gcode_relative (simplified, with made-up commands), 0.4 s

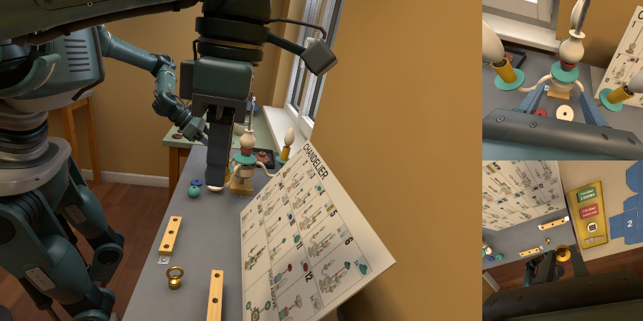R 367 -464 345, -1 0 -100, -32 -95 0, 29. L 479 49 160, 81 -20 -55, -25 -97 -1, 67. Base. Camera 307 -727 483, 29 86 -42, 96 -26 12

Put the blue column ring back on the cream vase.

T1 G91 G1 X0.0 Y0.0 Z0.0 A0.0 B0.0 C0.0 S0.0
T2 G91 G1 X-54.2 Y17.2 Z-67.0
